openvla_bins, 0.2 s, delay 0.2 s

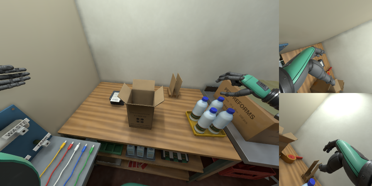R 401 -32 453, -41 4 91, -34 -93 -11, 51, tips 15 13 124, 24 78 126, 6 81 125, -10 40 66, -21 39 59. L -429 -80 324, 76 -36 54, 60 9 -79, 96, tips 15 12 123, 21 -106 124, 4 -106 125, -13 -107 122, -28 -104 102. Base. Head 8 38. Camera 604, 0 -78 -63

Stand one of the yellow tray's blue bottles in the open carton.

133 134 139 109 129 107 118 128 131 128 128 128 128 128 125 128 128 128 128 128 127 128 128 128 128 128 128 128 255 128 128 128 128 128 128 128 128 128 128 128 128 128 128 128 128 128 128 128 128
